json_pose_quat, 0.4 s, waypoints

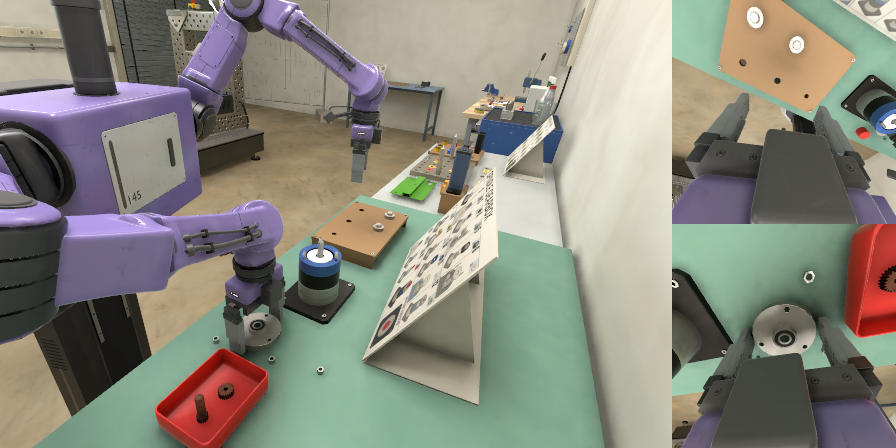R 368 -105 16, 0 0 -100, -35 -94 0, 94. L 491 310 197, 0 0 -100, 0 -100 0, 94. Base. Camera 562 -557 488, -12 88 -46, 98 17 7
{"right": {"position": [0.368, -0.105, 0.016], "rotation": [0.001, -0.984, 0.178, 0.001], "gripper": 0.094}, "left": {"position": [0.491, 0.310, 0.197], "rotation": [0.001, -1.000, 0.000, 0.001], "gripper": 0.094}, "base": [0.000, 0.000, 0.000]}

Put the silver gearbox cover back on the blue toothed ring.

{"right": {"position": [0.368, -0.105, 0.014], "rotation": [0.002, -0.984, 0.177, 0.000], "gripper": 0.054}}
